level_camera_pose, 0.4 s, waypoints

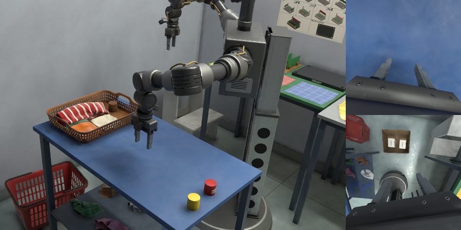R 39 735 2293, 0 100 0, 39 0 92, 68. L -66 879 1405, 0 100 0, 73 0 -69, 62. Base. Camera 947, 3 47 88, 100 -7 0
R510684823500600500539500592068 L484720601500600500573500431062 B500500500

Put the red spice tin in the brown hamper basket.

L510721570500600500573500431062
